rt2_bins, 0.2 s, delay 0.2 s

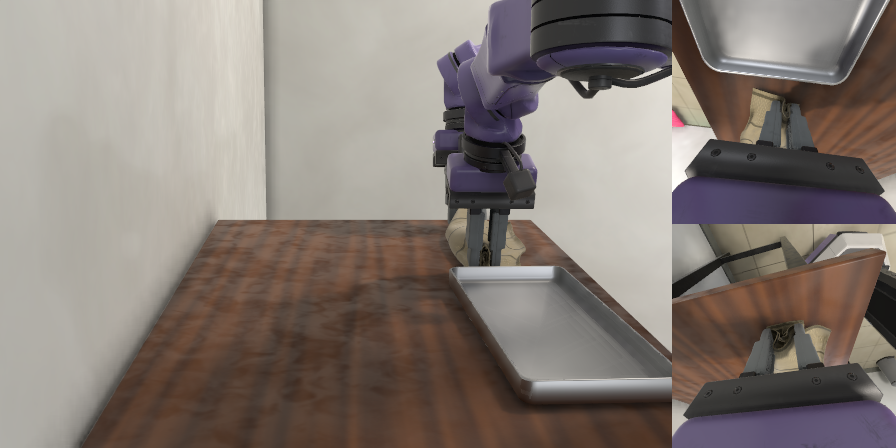R 417 -170 20, -5 24 -97, -98 -18 0, 30. L 383 53 21, 5 -24 -97, 98 18 0, 14. Base. Camera 352 1038 280, 20 -95 -22, -98 -21 0

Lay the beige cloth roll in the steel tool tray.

0 128 128 128 128 128 128 226 128 129 127 128 128 128 244 128 128 128
